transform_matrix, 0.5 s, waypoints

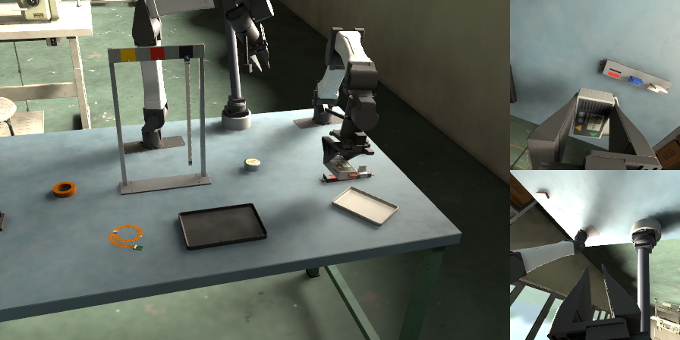R 159 27 264, -31 55 -77, -38 -82 -43, 23. L 448 132 91, 5 -15 -99, -2 99 -15, 55. Camera 1526 -534 814, -79 32 -52, 35 94 4
right matrix: 0.874 -0.376 -0.309 0.159 -0.157 -0.818 0.553 0.027 -0.461 -0.434 -0.774 0.264; gripper: 0.023
left matrix: -0.999 -0.017 0.050 0.448 -0.025 0.988 -0.153 0.132 -0.047 -0.154 -0.987 0.091; gripper: 0.055

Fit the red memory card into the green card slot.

right matrix: 0.873 -0.377 -0.309 0.159 -0.158 -0.818 0.553 0.027 -0.461 -0.434 -0.774 0.264
left matrix: -0.904 -0.404 0.142 0.504 -0.406 0.914 0.018 0.139 -0.137 -0.041 -0.990 0.068; gripper: 0.045
